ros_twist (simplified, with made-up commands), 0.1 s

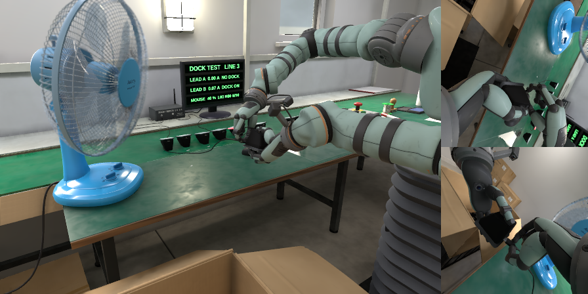R 400 -397 879, 25 13 -96, 91 31 28, 2, tips 13 28 91, 15 48 92, 5 38 52. L 384 -361 895, -19 -98 5, -28 10 95, 38, tips 13 -14 104, 17 -65 105, 4 -65 105. Camera 816 171 1118, -50 -80 -33, -85 53 -1

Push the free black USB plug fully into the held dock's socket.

right_twist: {linear: {x: -0.001, y: 0.007, z: -0.016}, angular: {x: 0.00, y: 0.00, z: 0.00}}
right_gripper: {position: 0.000}
right_thumb: {thumb_x: 0.000, thumb_y: 0.000, thumb_z: 0.000}
right_index: {index_x: 0.000, index_y: 0.000, index_z: 0.000}
right_middle: {middle_x: 0.000, middle_y: 0.000, middle_z: 0.000}
left_twist: {linear: {x: 0.000, y: 0.000, z: 0.000}, angular: {x: 0.00, y: 0.00, z: 0.00}}
left_gripper: {position: 0.023}
left_thumb: {thumb_x: -0.013, thumb_y: -0.008, thumb_z: -0.011}
left_index: {index_x: 0.000, index_y: 0.000, index_z: 0.000}
left_middle: {middle_x: 0.001, middle_y: -0.011, middle_z: -0.001}
